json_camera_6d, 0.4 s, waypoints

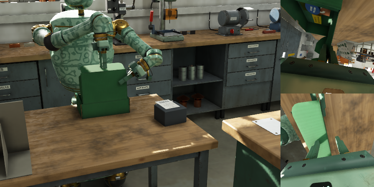R -179 -136 1622, 7 97 21, 33 18 -93, 52. L -96 -60 1670, -81 58 -8, 30 29 -91, 8. Base. Camera 644, -2 -95 -32
{"right": {"position": [-0.179, -0.136, 1.622], "rotation": [0.941, -0.134, 0.312, 0.332, 0.179, -0.926], "gripper": 0.052}, "left": {"position": [-0.096, -0.060, 1.670], "rotation": [0.506, 0.759, 0.410, 0.301, 0.291, -0.908], "gripper": 0.008}, "base": [0.000, 0.000, 0.000]}

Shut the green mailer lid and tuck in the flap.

{"right": {"position": [-0.180, -0.110, 1.636], "rotation": [0.941, -0.131, 0.311, 0.338, 0.354, -0.872], "gripper": 0.034}, "left": {"position": [-0.095, -0.060, 1.670], "rotation": [0.498, 0.757, 0.423, 0.317, 0.295, -0.901], "gripper": 0.032}, "base": [0.000, 0.000, 0.000]}
